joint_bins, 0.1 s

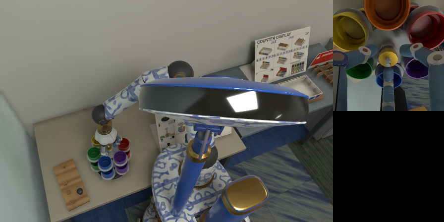R joints -5 32 61 115 -35 53 -124, 301 324 198, 0 0 -100, -88 -47 0, 40, tips 0 -28 147, 24 14 146, -25 14 146. Torso joints 582. Base. Camera -292 381 1298, 51 -28 -82, -39 -92 7

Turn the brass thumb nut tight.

133 134 137 128 120 132 95 72 128 128 128 128 128 128 128 128 128 128 128 128 128
